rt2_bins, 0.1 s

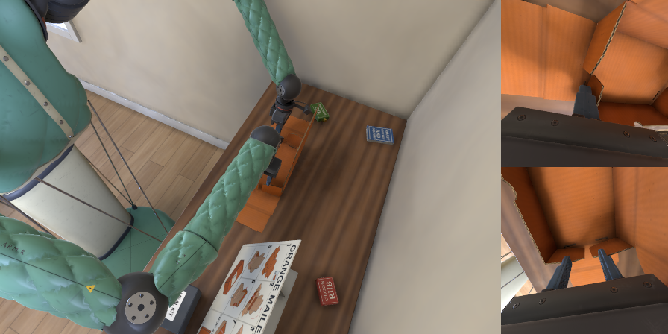R 572 328 940, 0 0 -100, 100 7 0, 50. L 533 563 902, 1 -21 -98, 6 -98 21, 0. Base. Camera 748 -140 1801, -22 48 -85, 88 46 3

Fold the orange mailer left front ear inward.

0 128 128 128 128 128 128 136 124 118 125 128 128 128 255 128 128 128
